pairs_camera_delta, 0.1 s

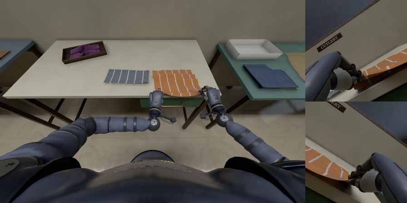R 318 -66 662, -13 -32 94, -4 -94 -33, 0, tips 14 43 124, 26 47 125, 6 51 126, -10 43 56, -22 42 51. L 49 -55 658, 14 -39 91, -3 92 40, 0, tips 15 -44 125, 25 -46 124, 7 -50 127, -10 -43 56, -22 -42 51. Base. Head 0 57. Camera 1403, 0 -54 -84

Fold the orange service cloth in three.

R: position x=+0 y=-1 z=-2 rotation rx=+0.0 ry=-0.1 rz=+0.0 thumb thumb_x=+4 thumb_y=+29 thumb_z=-15 index index_x=-6 index_y=-12 index_z=-5 middle middle_x=-1 middle_y=-15 middle_z=-9 ring ring_x=+0 ring_y=+0 ring_z=+0 little little_x=+1 little_y=-1 little_z=+1 | L: position x=+0 y=-3 z=-3 rotation rx=-1.1 ry=-0.3 rz=+0.3 thumb thumb_x=+3 thumb_y=-28 thumb_z=-14 index index_x=-6 index_y=+10 index_z=-5 middle middle_x=-3 middle_y=+17 middle_z=-10 ring ring_x=+0 ring_y=+0 ring_z=+0 little little_x=+1 little_y=+1 little_z=+1 | base forward=+0 left=+0 turn_left=+0.0
